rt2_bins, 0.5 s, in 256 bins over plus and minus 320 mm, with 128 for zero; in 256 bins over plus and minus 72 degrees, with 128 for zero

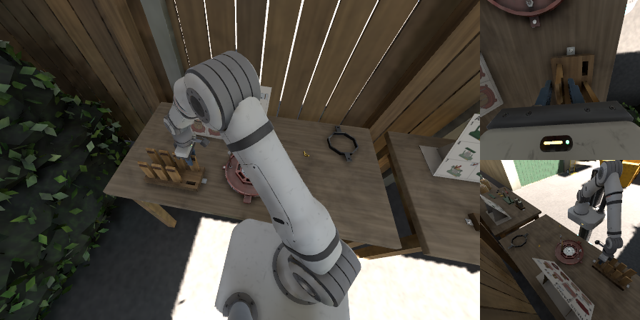R 379 471 122, 0 1 -100, -100 -4 0, 32. Base. Camera -7 166 784, 54 12 -83, 22 -98 0

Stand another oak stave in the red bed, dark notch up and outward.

0 128 128 124 128 128 128 255 128 128 128
